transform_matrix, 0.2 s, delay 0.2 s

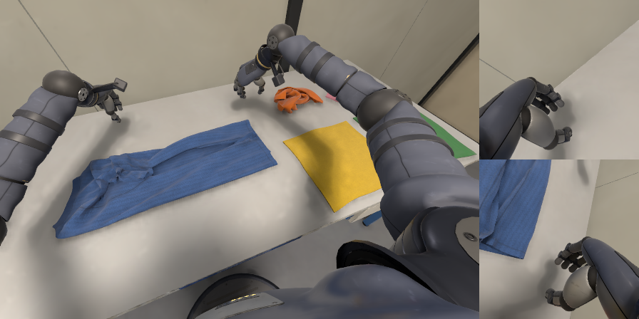R 700 -285 930, 32 -32 -89, 33 92 -21, 44, tips 15 18 124, 21 76 125, 4 77 125, -12 77 121, -27 79 110. L 748 178 929, 17 -1 -99, -98 6 -17, 36, tips 15 -21 124, 21 -72 125, 4 -72 125, -13 -73 122, -28 -75 109. Base. Head -20 52. Camera 121 -26 1342, 58 -21 -79, -34 -94 0
right matrix: -0.885 0.335 0.322 0.700 0.233 0.920 -0.317 -0.285 -0.402 -0.206 -0.892 0.930; gripper: 0.044; thumb: 0.015 0.018 0.124; index: 0.021 0.076 0.125; middle: 0.004 0.077 0.125; ring: -0.012 0.077 0.121; little: -0.027 0.079 0.110
left matrix: -0.056 -0.984 0.167 0.748 -0.998 0.056 -0.007 0.178 -0.003 -0.167 -0.986 0.929; gripper: 0.036; thumb: 0.015 -0.021 0.124; index: 0.021 -0.072 0.125; middle: 0.004 -0.072 0.125; ring: -0.013 -0.073 0.122; little: -0.028 -0.075 0.109
base: 0.000 0.000 0.000
head: -0.350 0.909

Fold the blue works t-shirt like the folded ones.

right matrix: -0.904 0.423 0.068 0.671 0.418 0.905 -0.076 -0.247 -0.094 -0.041 -0.995 0.929; index: 0.021 0.077 0.125; middle: 0.004 0.076 0.125
left matrix: -0.053 -0.984 0.168 0.748 -0.999 0.053 -0.008 0.178 -0.001 -0.168 -0.986 0.929; gripper: 0.037; index: 0.021 -0.072 0.126; ring: -0.013 -0.074 0.122
